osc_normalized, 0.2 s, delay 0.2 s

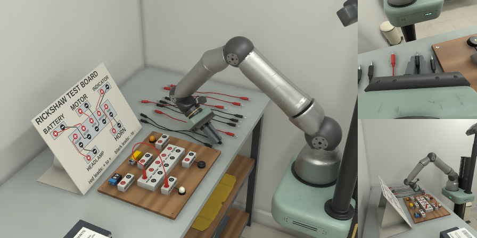R 416 -15 15, -79 16 -59, 20 98 0, 11. Camera -100 1265 1048, 39 -73 -56, -89 -46 -2

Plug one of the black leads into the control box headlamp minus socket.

[0.041, 0.004, 0.187, -0.026, -0.114, 0.042, 1.00]
